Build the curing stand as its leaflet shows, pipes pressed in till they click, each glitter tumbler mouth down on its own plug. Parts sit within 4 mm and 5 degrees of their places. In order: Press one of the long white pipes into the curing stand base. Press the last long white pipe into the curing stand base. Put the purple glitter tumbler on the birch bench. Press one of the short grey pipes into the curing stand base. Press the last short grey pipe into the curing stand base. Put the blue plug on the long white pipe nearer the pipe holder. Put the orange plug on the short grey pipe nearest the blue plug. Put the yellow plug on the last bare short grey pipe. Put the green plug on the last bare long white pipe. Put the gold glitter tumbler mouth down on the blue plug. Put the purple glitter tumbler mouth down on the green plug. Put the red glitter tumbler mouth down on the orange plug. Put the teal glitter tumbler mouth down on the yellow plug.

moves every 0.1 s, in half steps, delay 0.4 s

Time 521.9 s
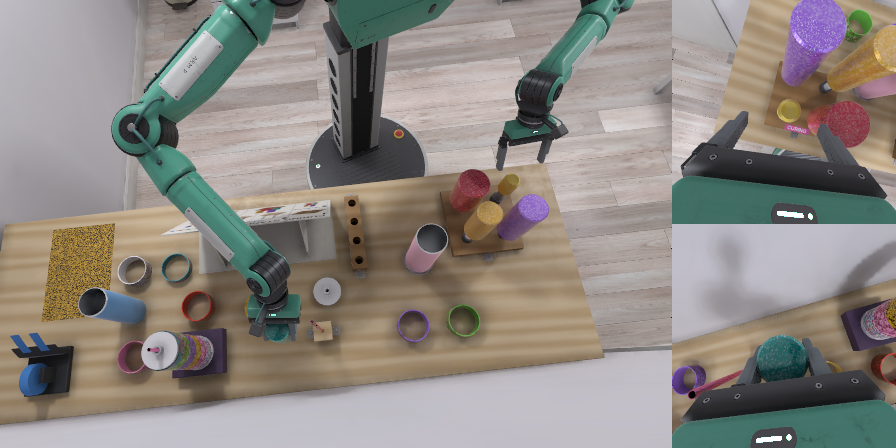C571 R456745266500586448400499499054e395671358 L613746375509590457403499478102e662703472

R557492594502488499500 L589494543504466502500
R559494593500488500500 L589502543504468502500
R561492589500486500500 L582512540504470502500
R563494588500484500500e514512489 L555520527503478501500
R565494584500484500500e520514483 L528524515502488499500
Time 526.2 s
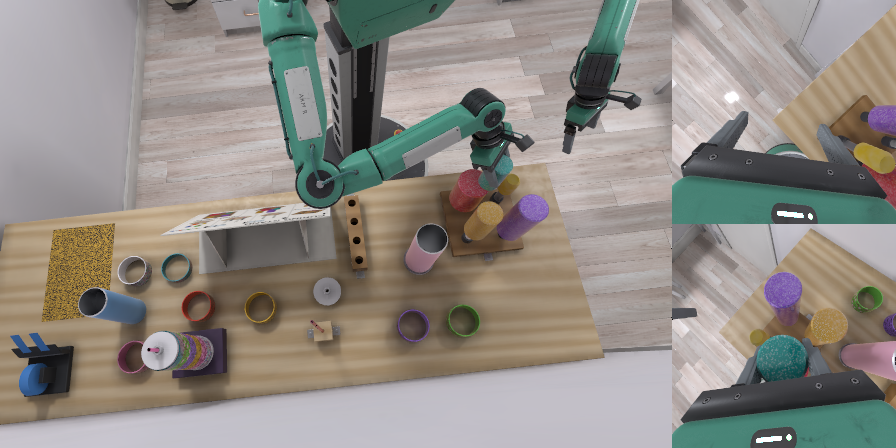C571 R591730360542586472444500417054e483694340 L654749394525593473428500431102e670682496

R538540516
R518548510
R505548504
R499542503
R497544502
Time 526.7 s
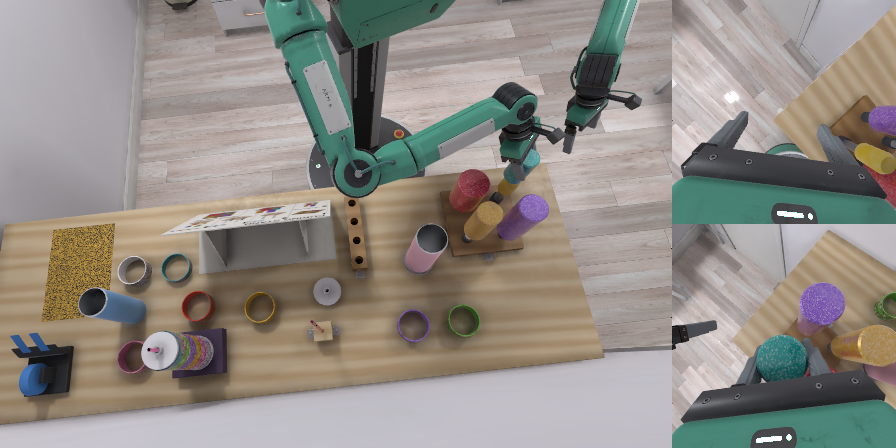C571 R609736366542586471444500417054e499695347 L654749394525593473428500431102e670682496

R497550502
R498560501
R497570502
R496560500
R496544500
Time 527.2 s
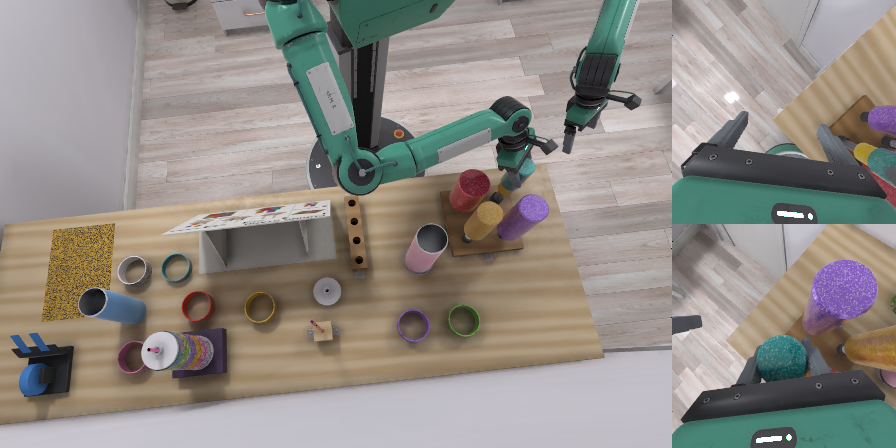C571 R610750367542586471444500417054e499702350 L654749394525593473428500431102e670682496

R496528500
R497516502
hold
hold
hold
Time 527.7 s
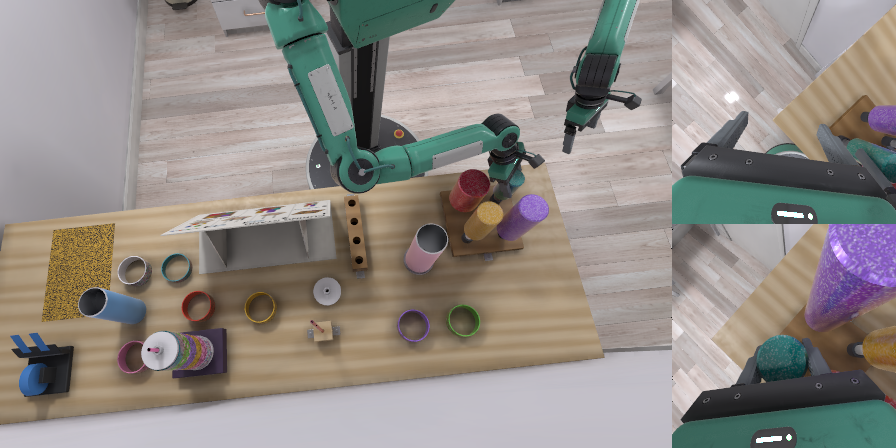C571 R610765367543586472444500417054e498708355 L654749394525593473428500431102e670682496

hold
R497500499500500500516
R497494499
R497478499
R497458502
R493432507500498500500e503470479
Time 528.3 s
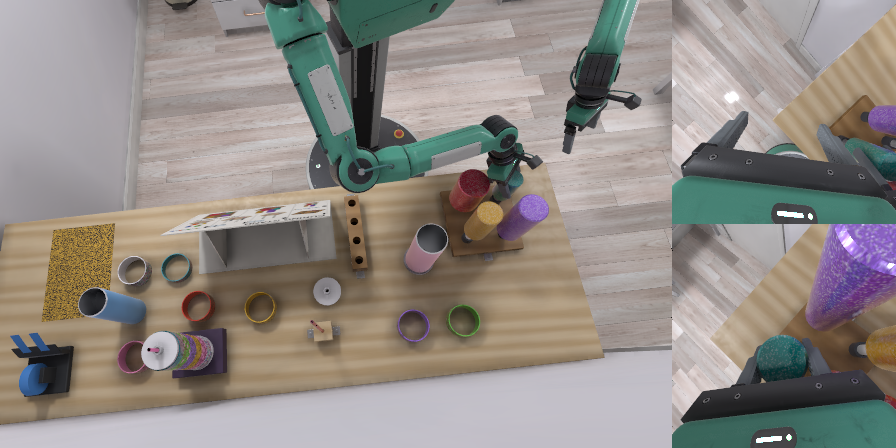C571 R610766367543586471444500417054e498708355 L654749394525593473428500431102e670682496

R484416512501496502500e501462471
R463422531503490505500
R439434550504482507500
R427448560504480507500
R422456564504478510500
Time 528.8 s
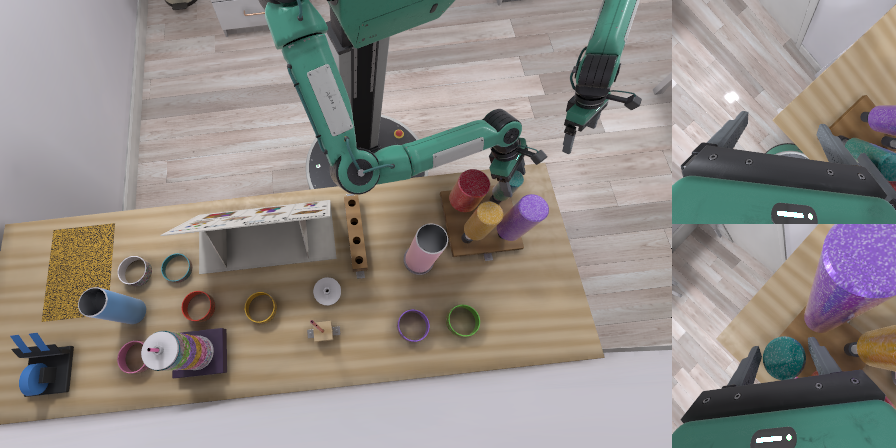C571 R609755368543586472445500416070e498702350 L654749394525593473428500431102e670682496

R423462565505478511500
R426464563504480510500
R441472549503484508500
R459482533503488505500
R479490516
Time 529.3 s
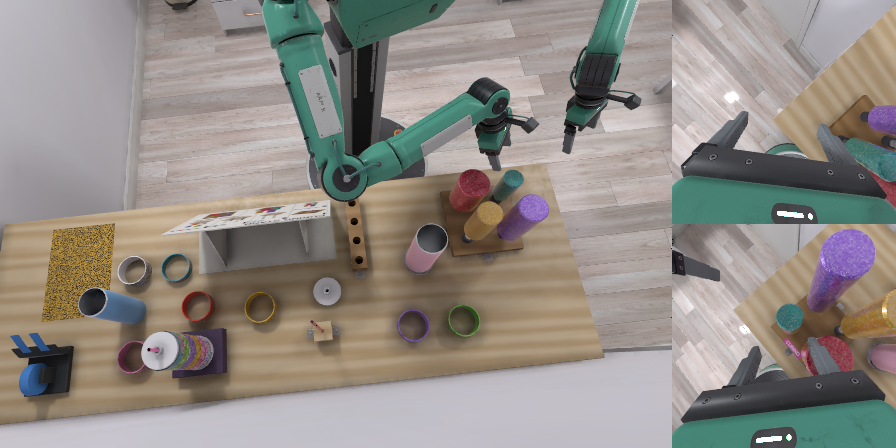C571 R594740380541589481459500409070e490698345 L654749394525593473428500431102e670682496

R493496504
R497500502
hold
hold
hold
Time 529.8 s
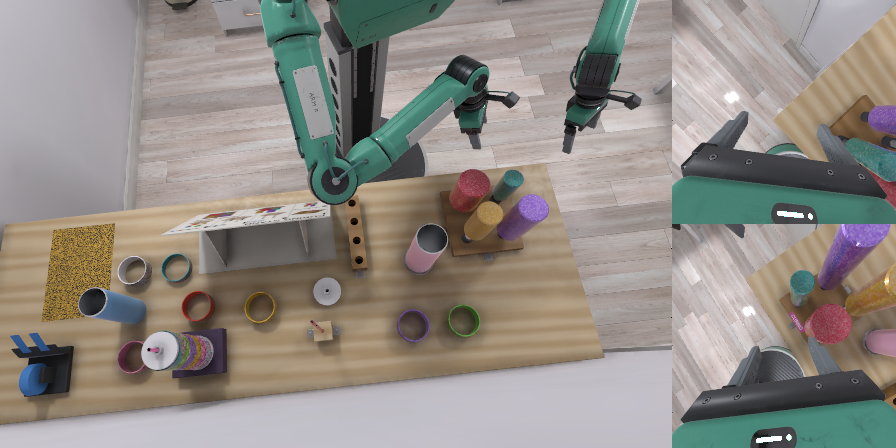C571 R581734391538592488471500404070e486696342 L654749394525593473428500431102e670682496

hold
hold
hold
hold
hold
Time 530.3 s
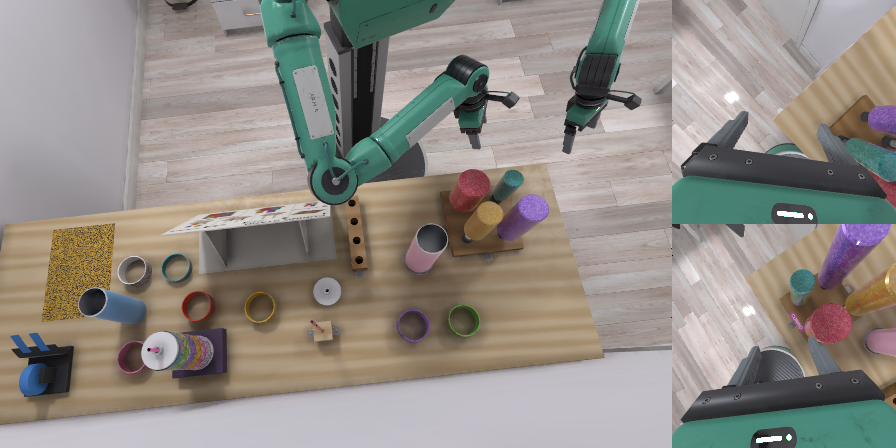C571 R581734391538592489471500404070e486696342 L654749394525593473428500431102e670682496

hold
hold
hold
hold
hold
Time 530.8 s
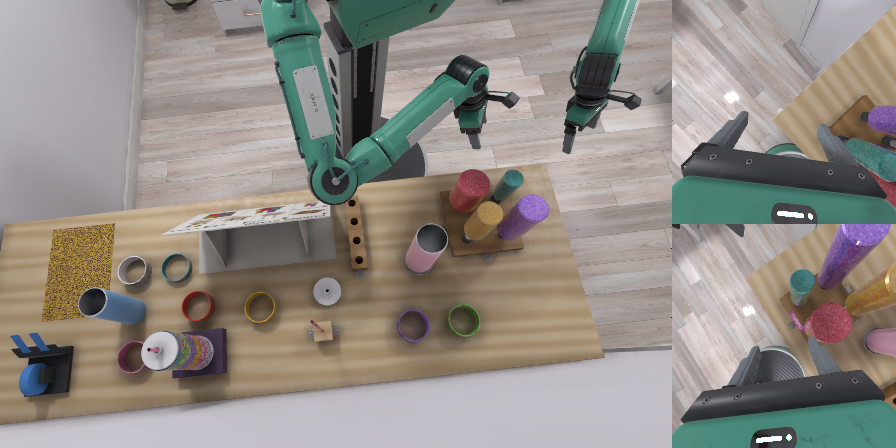C571 R581734391538592489471500404070e486696342 L654749394525593473428500431102e670682496

done
